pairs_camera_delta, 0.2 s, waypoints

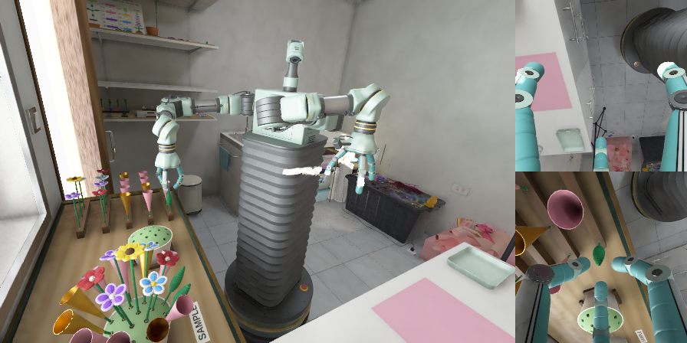R -358 62 966, -8 93 36, 90 22 -38, 32, tips 0 -24 146, 21 12 147, -21 12 147. L 302 23 756, -8 93 36, -79 -28 55, 142, tips 0 82 147, 71 -41 147, -71 -41 147. Base. Camera 591, 8 -93 -36

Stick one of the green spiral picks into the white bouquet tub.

R: position x=-7 y=+28 z=+11 rotation rx=+0.1 ry=+0.6 rz=+0.1 grip=+1 thumb thumb_x=+0 thumb_y=+0 thumb_z=+1 index index_x=+0 index_y=+0 index_z=+0 middle middle_x=+0 middle_y=+0 middle_z=+0 | L: position x=+0 y=-1 z=+0 | base forward=+0 left=+0 turn_left=+0.0
